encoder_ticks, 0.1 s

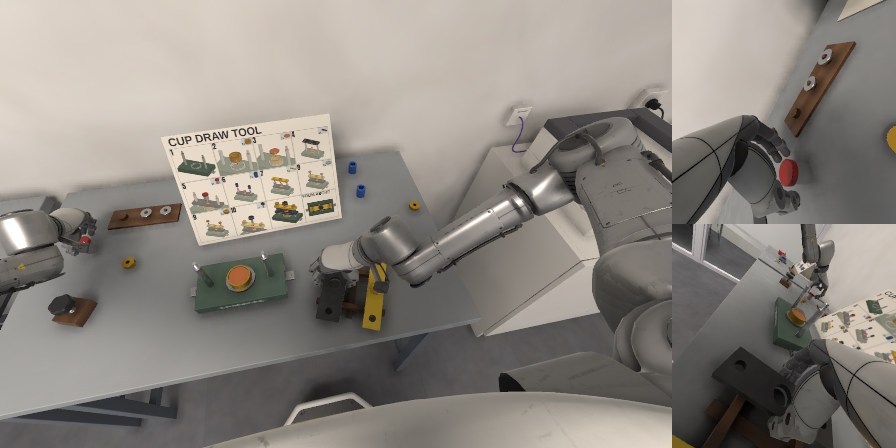R joints 62 52 -112 119 6 -27 62, 443 -74 879, 0 0 -100, 38 93 0, 52, tips 13 17 134, 26 85 136, 7 85 135, -11 43 71. L joints 46 68 -84 76 20 -29 58, 688 578 895, 5 42 -91, -99 13 0, 49, tips 13 -18 134, 25 -83 136, 7 -83 135, -11 -44 72. Torso joints 864. Base. Camera 129 -13 1554, 59 -12 -80, -20 -98 0
2750,2635,774,3400,2115,1742,2752,52,13,17,134,26,85,136,7,85,135,-11,43,71,2567,2822,1088,2913,2281,1717,2707,49,13,-18,134,25,-83,136,7,-83,135,-11,-44,72,864,0,0,2048

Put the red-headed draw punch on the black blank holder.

2750,2635,774,3400,2115,1741,2752,35,18,62,119,24,61,131,6,63,128,-11,43,68,2566,2823,1088,2913,2281,1717,2707,49,13,-18,134,25,-84,136,7,-84,135,-11,-44,72,864,0,0,2048
